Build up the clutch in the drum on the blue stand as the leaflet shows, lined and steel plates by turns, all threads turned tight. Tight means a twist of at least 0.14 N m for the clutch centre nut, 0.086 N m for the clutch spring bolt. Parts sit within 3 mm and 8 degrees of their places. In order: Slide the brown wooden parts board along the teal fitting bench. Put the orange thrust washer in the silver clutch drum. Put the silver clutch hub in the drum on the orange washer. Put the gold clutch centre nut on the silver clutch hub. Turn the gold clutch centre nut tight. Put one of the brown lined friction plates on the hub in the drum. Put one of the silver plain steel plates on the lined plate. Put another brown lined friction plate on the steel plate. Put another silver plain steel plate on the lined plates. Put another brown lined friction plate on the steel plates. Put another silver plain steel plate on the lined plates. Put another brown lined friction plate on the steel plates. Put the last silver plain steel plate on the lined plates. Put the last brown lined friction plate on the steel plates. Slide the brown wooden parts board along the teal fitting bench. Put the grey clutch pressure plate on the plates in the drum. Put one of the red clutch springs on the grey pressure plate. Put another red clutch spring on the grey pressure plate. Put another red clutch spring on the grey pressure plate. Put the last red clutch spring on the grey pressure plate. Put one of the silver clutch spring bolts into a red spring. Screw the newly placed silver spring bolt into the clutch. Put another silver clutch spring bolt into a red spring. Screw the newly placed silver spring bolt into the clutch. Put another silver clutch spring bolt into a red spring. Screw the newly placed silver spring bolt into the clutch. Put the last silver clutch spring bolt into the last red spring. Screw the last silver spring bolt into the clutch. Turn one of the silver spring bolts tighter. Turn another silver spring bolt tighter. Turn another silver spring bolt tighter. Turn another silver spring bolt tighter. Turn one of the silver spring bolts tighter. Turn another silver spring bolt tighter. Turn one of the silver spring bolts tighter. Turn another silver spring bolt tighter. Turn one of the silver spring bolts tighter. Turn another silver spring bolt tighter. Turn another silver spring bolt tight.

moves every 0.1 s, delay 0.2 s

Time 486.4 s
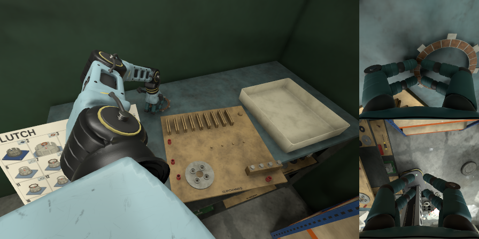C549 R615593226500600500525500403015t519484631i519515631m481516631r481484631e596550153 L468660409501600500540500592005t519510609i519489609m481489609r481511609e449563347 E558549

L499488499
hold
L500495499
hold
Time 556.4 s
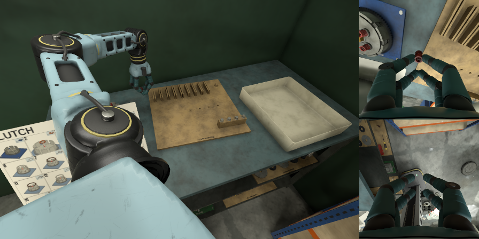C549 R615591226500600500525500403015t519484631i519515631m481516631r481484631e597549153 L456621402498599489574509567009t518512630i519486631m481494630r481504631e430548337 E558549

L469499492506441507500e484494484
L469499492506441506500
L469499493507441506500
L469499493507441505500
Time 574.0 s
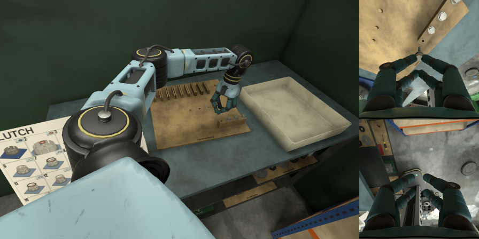C549 R615591226500600500525500403015t519484631i519515631m481516631r481484631e596549153 L539621376487598488580503440006t518511629i519489629m481494630r481504630e474560352 E558549

L444492514511443506500
L444497515511442506500
L444498515511442505500
L444499515511441504500
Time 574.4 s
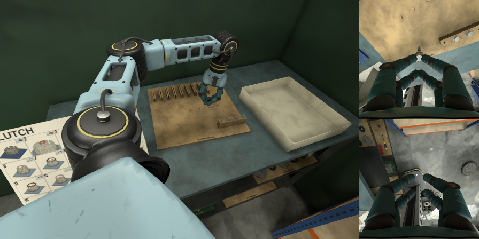C549 R615591226500600500525500403015t519484631i519515631m481516631r481484631e596549153 L524615380487599492599512493006t518511629i519489629m481494630r481504630e460557351 E558549

L444499514511441504500
L444499513511441503500
L444499513511442503500
L444499512511442502500
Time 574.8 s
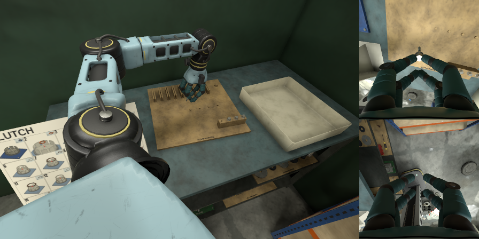C549 R615591226500600500525500403015t519484631i519515631m481516631r481484631e596549153 L507615385487599495583514554006t518511629i519489629m481494630r481504630e447554348 E558549

L444499511511442501500t500480490i500531479m500531478
L444499510511441501500e467490481
L444499509511441500500
L444499508511441500500
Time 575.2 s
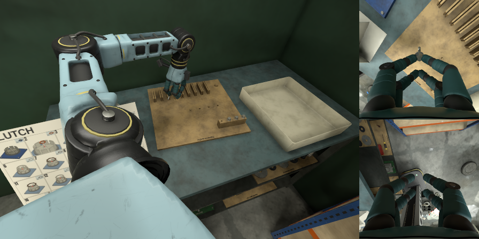C549 R615591226500600500525500403015t519484631i519515631m481516631r481484631e596549153 L490615389487599499535506594006t518511629i519489629m481494630r481504630e436550342 E558549

L443499506511442499500
L443499505511442499500
L443499503511442498500e475492476
L443499503511442498500e477493476
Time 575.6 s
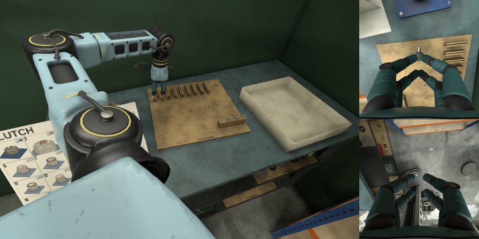C549 R615591226500600500525500403015t519484631i519515631m481516631r481484631e597549153 L473615392487599502473494596006t518512630i519489629m481494630r481504630e427546335 E558549

L443499502511441497500e478494475
L443499501511441497500e480494475
L443499501511442496500e481494474
L442499500511442496500e483494475
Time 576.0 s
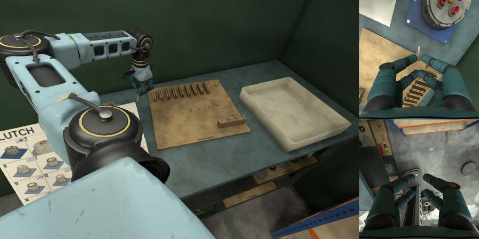C549 R615591226500600500525500403015t519484631i519515631m481516631r481484631e597549153 L455615394487599506422486561006t518512630i519489629m481494630r481504630e420545327 E558549

L442499500511442495500e485496477
L442499500511442494500e486499478
L443499501511442494500
L446499501511445494500
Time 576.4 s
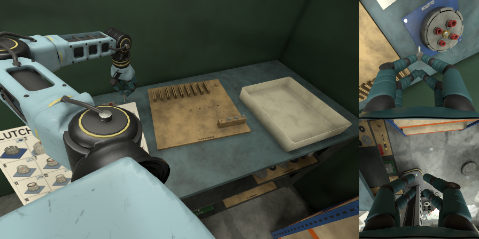C549 R615591227500600500525500403015t519484631i519515631m481516631r481484631e597549153 L438615394487599509401487502006t518512630i519489629m481494630r481504630e415543320 E558549

L451500502510450494500
L462507501508462496500
L474512501505474497500i500532478
L486512500
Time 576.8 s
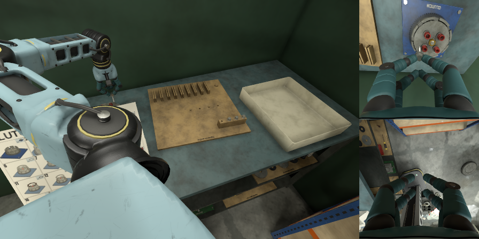C549 R616591227500600500525500403015t519484631i519515631m481516631r481484631e597549154 L422616395487598513416496446006t518512630i519489629m481494630r481504630e412543315 E558549

hold
L498503499501498500500t500482492i499529481m500528481r500471479
Lt500488496i499521488m500521488r500478487
Lt500493498i499515492m500514493r500485492
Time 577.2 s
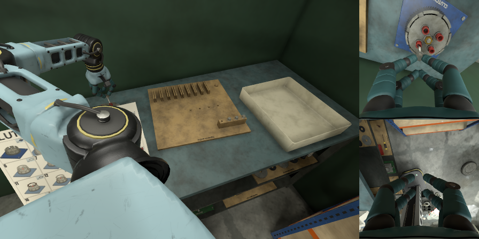C549 R616591227500600500525500403015t519484631i519515631m481516631r481484631e597549153 L417619396487598513426499433006t518512630i519489629m481494630r481504630e413544315 E558549

Li499515493
Li499514493
L500500499499500501500t500490496i499514493
L501501499498499503500e502503504
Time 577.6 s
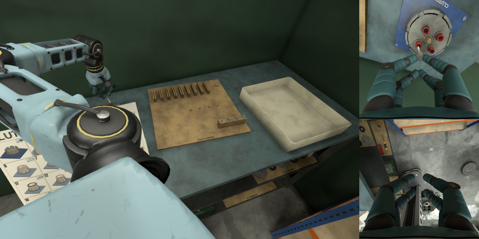C549 R616591227500600500525500403015t519484631i519515631m481516631r481484631e597549154 L417619396487598514426500433008t518514631i519490629m481494630r481504630e412544315 E558549

L501503500
L501505500
L500506499
L500506498
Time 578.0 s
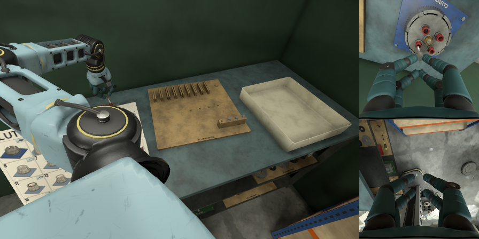C549 R616591227500600500525500403015t519484631i519515631m481516631r481484631e597549153 L417620396484598512427497432007t518513631i519490629m481494630r481504630e413545317 E558549

L500506498
L500506498
L500506499
L499506499
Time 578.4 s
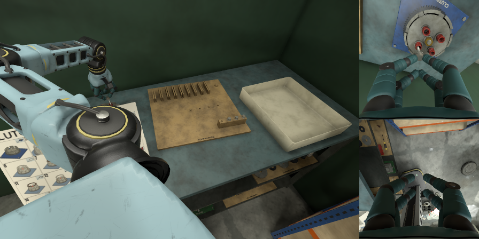C549 R616591227500600500525500403015t519484631i519515631m481516631r481484631e597549154 L417622396484598512427496432007t518513631i519490629m481494630r481504630e413545317 E558549

L499506499
L499506498
L500506499
L500506499
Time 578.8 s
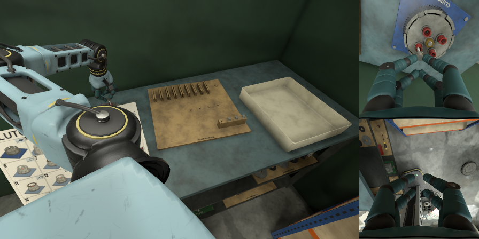C549 R616591227500600500525500403015t519484631i519515631m481516631r481484631e597549153 L417624396484598512427496432007t518513631i519490629m481494630r481504630e414545318 E558549

L500506499
L500507498
L500507498
L500499499t500489496i499515493m500517491r500483490
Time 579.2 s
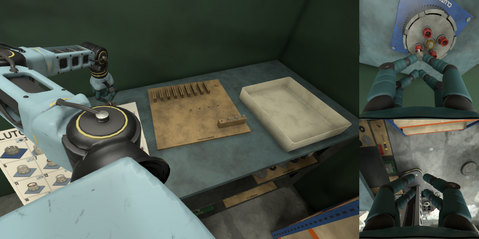C549 R616591227500600500525500403015t519484631i519515631m481516631r481484631e597549153 L417626396484598512427496432007t518513631i519490629m481494630r481504630e414546318 E558549

Lt500486494i499518491m500520488r500479487
Li499517491
L499499500i499518491r500479488
Li499518491
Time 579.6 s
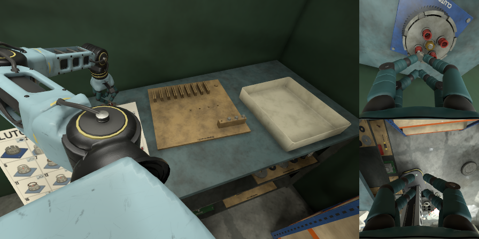C549 R615591227500600500525500403015t519484631i519515631m481516631r481484631e597549154 L417627396484598512427496432007t518514631i519490628m481494630r481504630e414546319 E558549

hold
Lt501487495i499517491m500519489r500480488
Lt501490496i499513494m500515492r500484491
L499500499i499513494
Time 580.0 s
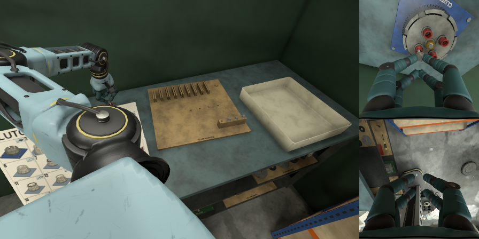C549 R616591227500600500525500403015t519484631i519515631m481516631r481484631e597549154 L417626396484598512427496432007t518513631i519490628m481494630r481504630e414546319 E558549

Li499513494
Li499513494
L499500499i499513494
L499500498
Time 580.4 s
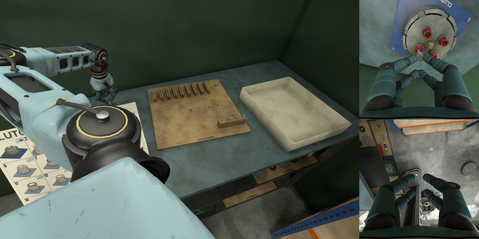C549 R616591227500600500525500403015t519484631i519515631m481516631r481484631e597549154 L417627396484598512427496432007t519514631i519490629m481494630r481504630e414546319 E558549

hold
L500501498
Lt500487495i499516492m500518490r500481489
L501500499t500489496i499515493m500517491r500483490
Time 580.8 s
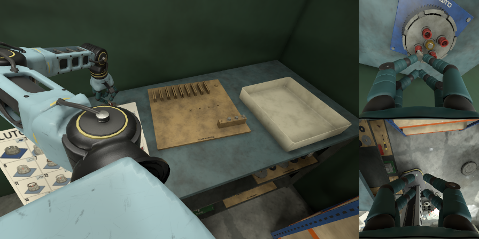C549 R616591227500600500525500403015t519484631i519515631m481516631r481484631e597549154 L417627396484598512427496432007t519514631i519490629m481494630r481504630e414546318 E558549

Lt500486495i499518491m500520489r500479488
Lt500484493i499521488m500523486r500476485
L500500500t500482491i499524486m500526483r500473482
L500501500t500480490i499527483m500529480r500471479
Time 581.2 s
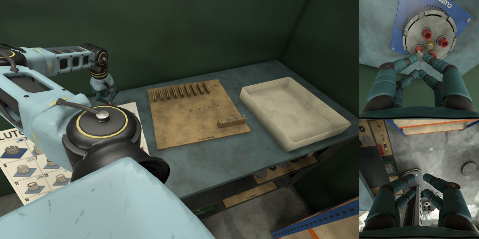C549 R616591227500600500525500403015t519484631i519515631m481516631r481484631e597549154 L417627396484598512427496432007t519513631i519490628m481494630r481504630e414546319 E558549

Lt500478488i499530480m500532477r500468476
L499500500
hold
L498500500
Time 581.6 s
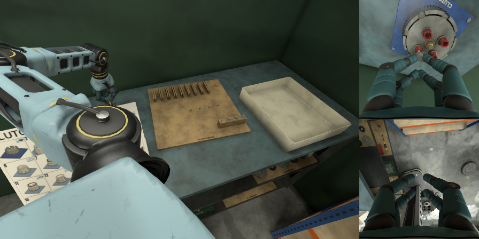C549 R616591227500600500525500403015t519484631i519515631m481516631r481484631e597549154 L417627396484598512427496432006t519512630i519490628m481494630r481504630e414546319 E558549

hold
L498501499
L499501498
L500500498
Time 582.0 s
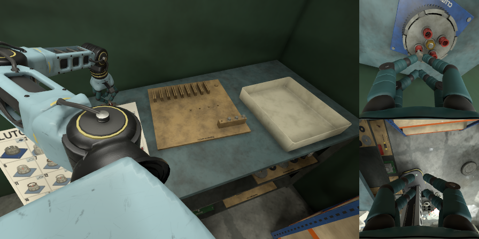C549 R616591227500600500525500403015t519484631i519515631m481516631r481484631e597549154 L417627396484598512427496432006t519512630i519490628m481494630r481504630e414546319 E558549

hold
hold
hold
L499492499
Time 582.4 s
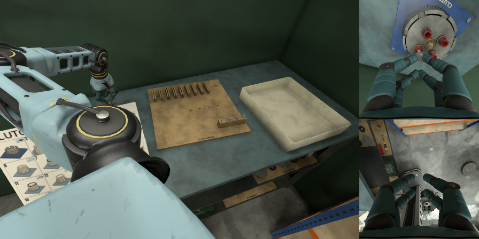C549 R615591227500600500525500403015t519484631i519515631m481516631r481484631e597549154 L417627396484598512427496432006t519512630i519490628m481494630r481504630e414546319 E558549

L499485499
L499479499t499481490i500527483m500528480r500471479
L500477499t499487495i500519490m500521488r500479487
L500482499t499491497i500513494m500514493r500485492
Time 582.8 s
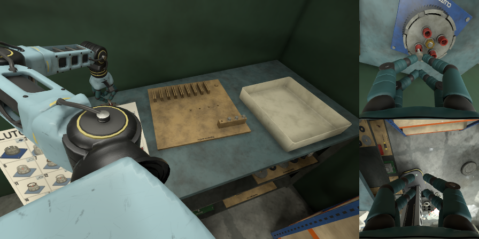C549 R616591227500600500525500403015t519484631i519515631m481516631r481484631e597549153 L417624396484598512427496432006t519512630i519490628m481494630r481504630e414544318 E558549

Lt500491497
hold
Lm500515492
hold
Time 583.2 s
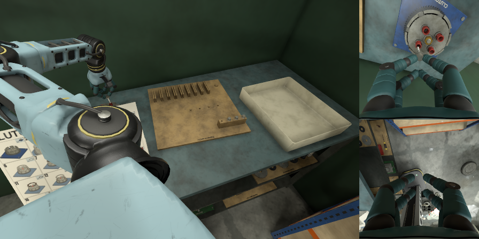C549 R616591227500600500525500403015t519484631i519515631m481516631r481484631e597549154 L417619396484598512427496432007t518513631i519490629m481493630r481504631e413543317 E558549

hold
L500499498499500500500
L500500499497500502500
L501500499496500503500
L501501500495500504500
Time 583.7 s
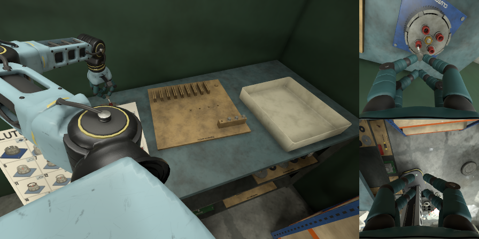C549 R616591227500600500525500403015t519484631i519515631m481516631r481484631e597549154 L417619396484598511427495432008t518514631i519490629m481493630r481504631e414543317 E558549

L501502500495499503500
L500504500
L500505499
L499506499500500501500
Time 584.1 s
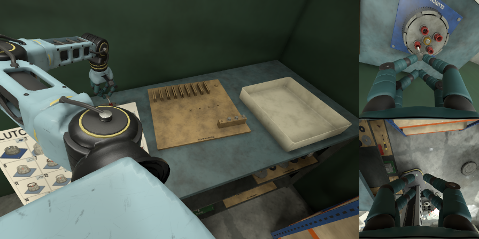C549 R615591227500600500525500403015t519484631i519515631m481516631r481484631e597549153 L417620396480598506427489432008t518514631i519490629m481493630r481504631e416543321 E558549

L500506498
L500507498
L500507499
L500507499
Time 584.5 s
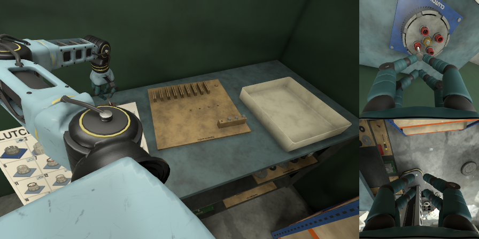C549 R616591227500600500525500403015t519484631i519515631m481516631r481484631e597549153 L417622396480598506427489432008t518514631i519490629m481493630r481504631e416544322 E558549

L499507499
L500507498
L500507498
L500507498
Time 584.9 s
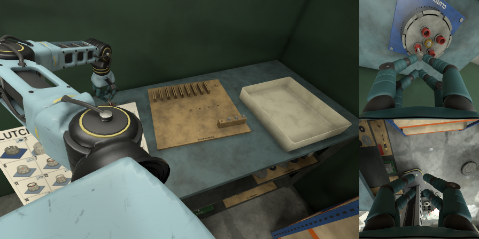C549 R615591227500600500525500403015t519484631i519515631m481516631r481484631e597549153 L417625396479598506427489432008t518514631i519490629m481493630r481504631e416544322 E558549

L500507499
L500507499e500506501
L500506499
L499506499
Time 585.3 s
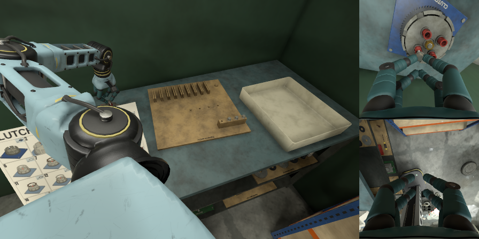C549 R616591227500600500525500403015t519484631i519515631m481516631r481484631e597549153 L417627396479598506427489432008t518513631i519490629m481493630r481504631e417545323 E558549

L499505499
Lt500488495i500514493m500517491r500483490
L500499499t500489496i499512495m500515492r500484492
Lt500487495i499516493m500519490r500481489
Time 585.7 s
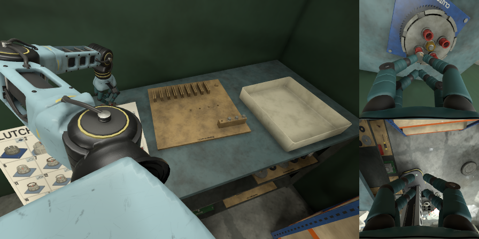C549 R616591227500600500525500403015t519484631i519515631m481516631r481484631e597549154 L417629396479598506427489432007t518514631i519490629m481493630r481504630e417546323 E558549

hold
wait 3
L500499499500504500500i499515493m500517491r500482490
L503499499500525500500t500489495i499512494m500515492r500484491
L506500500500549500500i499512494
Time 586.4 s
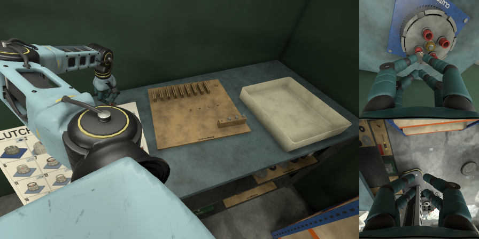C549 R616591227500600500525500403015t519484631i519515631m481516631r481484631e597549154 L417629396480598506426489434007t518513631i519490629m481494630r481504631e417546323 E558549

L509500500500568500500t500488495i499514493m500517491r500483490e488501481
L511499498500578500500t500486494i499518491m500520488r500479487e487503479
L511499496500581500500t501484493i499521489m500523486r500476485e487505477
L510499493501583500500t501482491i499524486m500526483r500473482e488508479
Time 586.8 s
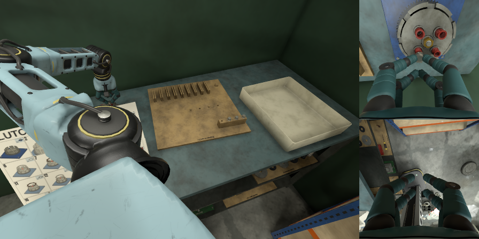C549 R616591227500600500525500403015t519484631i519515631m481516631r481484631e597549153 L420629397486598516402489485007t518513631i519490629m481494630r481504630e414546319 E558549

L509499491501583500500t500480490i499527484m500529480r500471479e490512483
L507499489501583500500t500477488i499529481m500532477r500468476e492515486
L504500488501583500500i499529481e494519491
L502500487500583500500i499529481e498518495
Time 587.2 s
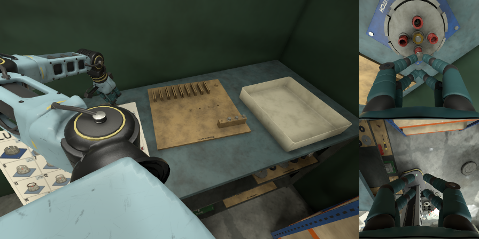C549 R616591227500600500525500403015t519484631i519515631m481516631r481484631e597549153 L423629395504598520426489566006t519513630i519490629m481494630r481504630e411548313 E558549

L499500487500583500500t500478488i499529481e501518502
L497500487500584500500e505515510
Re500501501 L494500488500584499500e508512515
L492500489500584499500e510509518
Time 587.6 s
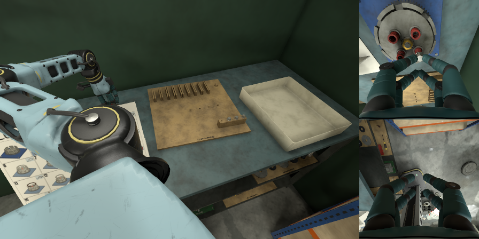C549 R615590227500600500525500403015t519484631i519515631m481516631r481484631e597549154 L424629392518598510505489599006t519513630i519490629m481494630r481504630e410554313 E558549

L490500491500584499500e513506523
L489500494500583500500e514504523
L488500496500583500500
L488500499500583500500
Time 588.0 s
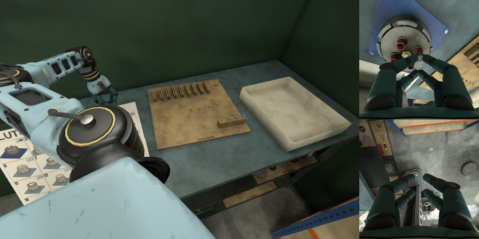C549 R615591227500600500525500403015t519484631i519515631m481516631r481484631e597550154 L422629389520598492580488558006t519513630i519490628m481494630r481504630e414557319 E558549

L488500501500584500500
L489500504500584500500e513497518
L490500506500584501500e510497514
L492500508500583501500e506498508
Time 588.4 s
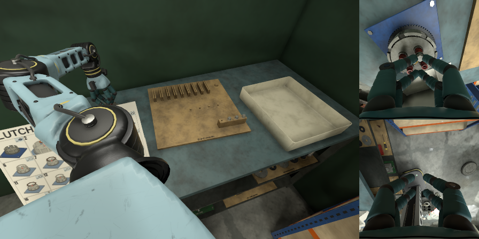C549 R616590227500600500525500403015t519484631i519515631m481516631r481484631e597549154 L418629388507598480596488474006t519513630i519490628m481494630r481504630e418555325 E558549

L494500509500582501500e502497503
L496500509500577501500t500483492i499523487m500525484r500475483e499495500
L498500507500558500500t500494498i500508497m500509496r500491496e498497498
L500500504499536500500t500501500i500499500m500499500r500501500
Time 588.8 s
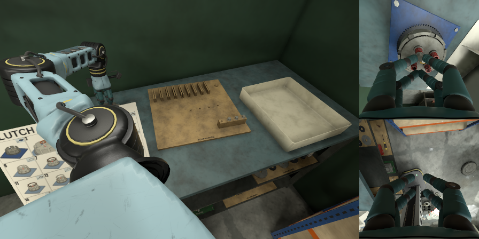C549 R615591227500600500525500403015t519484631i519515631m481516631r481484631e597550154 L416629391489598483542489410006t519513630i519490628m481494630r481504630e419554327 E558549

L500500502t500503500i500497500m500497500r500503500
L500500500500507500500t500505500i500495500m500495500r500505500
Lt500506500i500492501m500491500r500512500
Lt500506500i500492502m500491500
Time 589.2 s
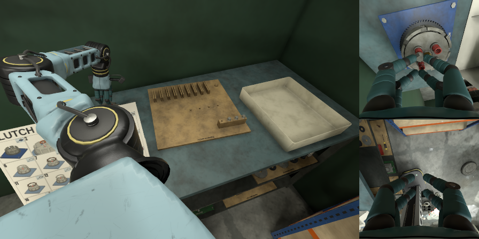C549 R616591227500600500525500403015t519484631i519515631m481516631r481484631e597550153 L416629393484598486512488401015t519517631i519486629m481490630r481508631e419554327 E558549

Lt500501500i500497502r500509500
hold
hold
hold
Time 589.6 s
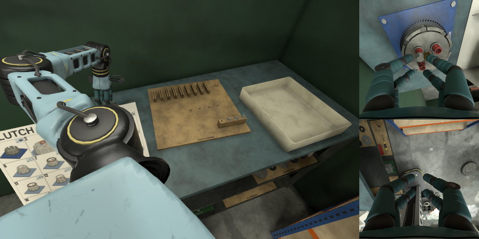C549 R615591227500600500525500403015t519484631i519515631m481516631r481484631e597550153 L415629393484598487512489401021t519519631i519482631m481482631r481518631e419554326 E558549

L501498495500475500500
L502498491500450500500e502504502
L503498489500430500500e502506503
L505499489500422500500
L506499490500418500500
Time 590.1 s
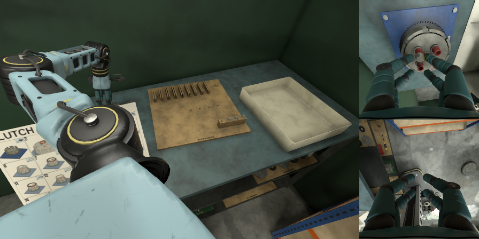C549 R615591227500600500525500403015t519484631i519515631m481516631r481484631e597550153 L416629391488598483539489409021t519519631i519482631m481482631r481518631e419555327 E558549

L508499492500417500500e493504490
Re500499499 L509498494500417500500e490504486
L510498496500417499500e488503484
L511499499500417499500e487501481
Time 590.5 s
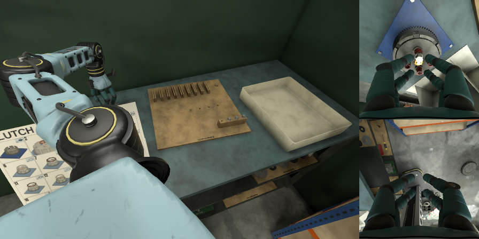C549 R615590226500600500525500403015t519484631i519515631m481516631r481484631e597549153 L418629389505598480595489471021t519519631i519482631m481482631r481518631e418555325 E558549

L510499501500416499500e486500479
L509499504500416499500e486499476
L508498505500416499500e487497478
L506499507500417499500e489496480
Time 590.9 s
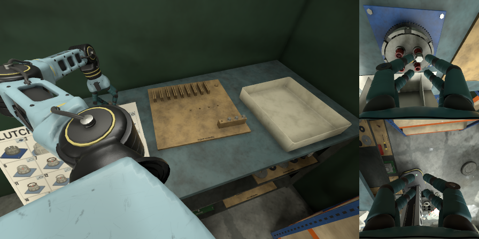C549 R616591227500600500525500403015t519484631i519515631m481516631r481484631e597549154 L422629389518598492583489555021t519519631i519482631m481482631r481518631e414556318 E558549

L504499508500417499500e491491482
L502499509501417499500e493488487
L500498509501416499500e496486492
L498498509501416499500
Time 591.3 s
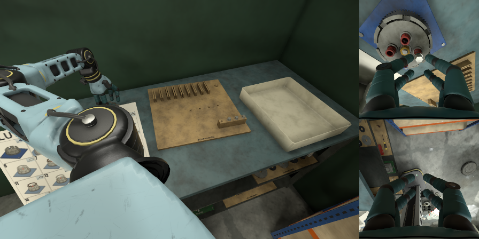C549 R616591227500600500525500403015t519484631i519515631m481516631r481484631e597549154 L424629392518598509509489599021t519519631i519482631m481482631r481518631e411554313 E558549

L496499508501416499500
L494499507501417499500e506482511
L492499506501417499500e508486514
L490499504501417499500e510491518
